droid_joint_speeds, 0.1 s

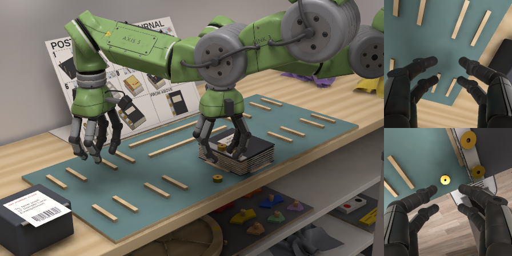R joints -51 -12 46 69 133 131 -62, 328 110 86, -2 0 -100, -42 -91 0, 32, tips 18 -24 146, 18 25 147, -18 24 147, -18 -24 147. L joints 18 -16 72 42 41 -120 -48, 482 330 109, 0 0 -100, -32 95 0, 32, tips 18 24 147, 18 -24 146, -18 -24 147, -18 24 146. Torso joints 778. Base. Camera -496 939 626, 69 -62 -38, -67 -74 -2

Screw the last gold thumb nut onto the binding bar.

[0.00, 0.00, 0.00, 0.00, 0.00, 0.00, 0.00, 0.74, 0.000, 0.000, 0.000, 0.000, 0.000, 0.000, 0.000, 0.000, 0.000, 0.000, 0.000, 0.000, 0.00, 0.00, 0.00, 0.00, 0.00, 0.00, 0.00, 0.74, 0.000, 0.000, 0.000, 0.000, 0.000, 0.000, 0.000, 0.000, 0.000, 0.000, 0.000, 0.000, 0.000, 0.000, 0.000, 0.00]
